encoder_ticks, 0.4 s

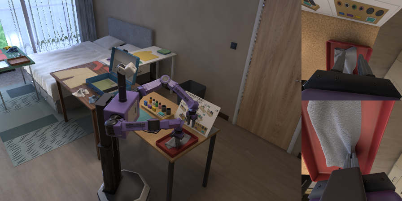R joints 99 -8 57 68 -46 -74 16, 491 90 869, 0 0 -100, 96 -29 1, 4. L joints 116 40 48 85 -43 -81 -67, 572 269 957, 0 0 -100, 84 -54 0, 38. Torso joints 775. Base. Camera 714 -1452 2207, -25 82 -51, 96 29 1
3179,1955,2697,2827,1522,1206,2228,4,3368,2506,2591,3011,1556,1123,1284,38,775,0,0,2048

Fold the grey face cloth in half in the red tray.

3229,1996,2686,2940,1515,1239,2339,1,3368,2506,2591,3011,1556,1123,1284,38,775,0,0,2048
